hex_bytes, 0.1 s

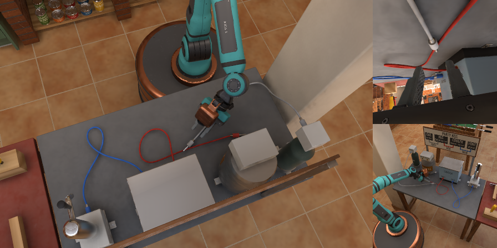R 122 1087 388, -53 64 -56, 73 1 -68, 34. Camera 1161, 6 93 35, 100 -7 0

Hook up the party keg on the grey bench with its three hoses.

8057FD7FD8007FF80EB08
